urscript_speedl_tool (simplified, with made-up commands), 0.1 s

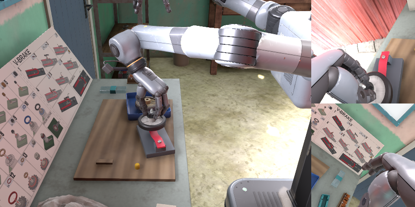R -15 249 1146, 0 100 0, -100 0 3, 96, tips 17 -13 122, 29 106 123, 6 107 125, -18 107 121. L -17 484 797, 1 100 0, -85 1 52, 20, tips 23 -26 124, 25 -63 126, 6 -61 124, -14 -43 56. Camera 581, -1 49 87, 100 1 0

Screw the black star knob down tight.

right: speedl(in_tool([0.000, 0.000, 0.000, 0.00, 0.00, 0.00]), a=5)
right: rq_move(0)
right: set_thumb([0.000, 0.000, 0.000])
right: set_index([0.000, 0.000, 0.000])
right: set_middle([0.000, 0.000, 0.000])
right: set_ring([0.000, 0.000, 0.000])
left: speedl(in_tool([0.000, 0.000, 0.000, 0.00, 0.00, 0.00]), a=5)
left: rq_move(199)
left: set_thumb([0.000, 0.000, 0.000])
left: set_index([0.002, -0.019, 0.005])
left: set_middle([0.000, -0.017, 0.002])
left: set_ring([0.000, 0.000, 0.000])
